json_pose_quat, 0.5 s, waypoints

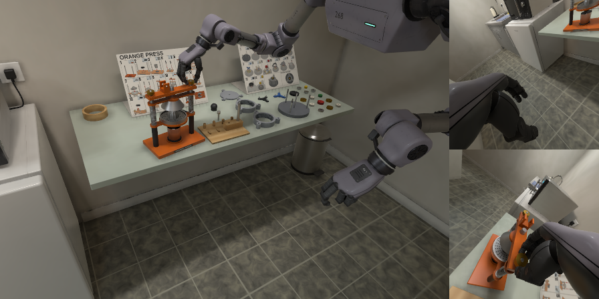R 448 -386 1046, 0 0 -100, 100 9 0, 21, tips 14 26 124, 22 63 125, 5 62 125, -12 41 58, -27 38 54. L 199 255 947, -14 -15 -98, -99 10 12, 59, tips 15 -9 124, 24 -84 125, 5 -84 126, -11 -40 66, -27 -37 60. Base. Camera 713 649 1479, -31 -75 -58, -94 35 6
{"right": {"position": [0.448, -0.386, 1.046], "rotation": [0.001, -0.673, -0.740, 0.001], "gripper": 0.021, "thumb": [0.014, 0.026, 0.124], "index": [0.022, 0.063, 0.125], "middle": [0.005, 0.062, 0.125], "ring": [-0.012, 0.041, 0.058], "little": [-0.027, 0.038, 0.054]}, "left": {"position": [0.199, 0.255, 0.947], "rotation": [0.104, 0.670, -0.735, 0.010], "gripper": 0.059, "thumb": [0.015, -0.009, 0.124], "index": [0.024, -0.084, 0.125], "middle": [0.005, -0.084, 0.126], "ring": [-0.011, -0.040, 0.066], "little": [-0.027, -0.037, 0.060]}, "base": [0.000, 0.000, 0.000]}

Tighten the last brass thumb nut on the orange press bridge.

{"right": {"position": [0.449, -0.387, 1.046], "rotation": [0.001, -0.962, -0.273, 0.001], "gripper": 0.006, "thumb": [0.018, 0.044, 0.120], "index": [0.021, 0.056, 0.123], "middle": [0.005, 0.055, 0.122], "ring": [-0.012, 0.042, 0.056], "little": [-0.027, 0.040, 0.051]}, "left": {"position": [0.200, 0.256, 0.947], "rotation": [0.103, 0.670, -0.735, 0.011], "thumb": [0.015, -0.010, 0.124], "ring": [-0.012, -0.041, 0.065], "little": [-0.027, -0.037, 0.059]}}
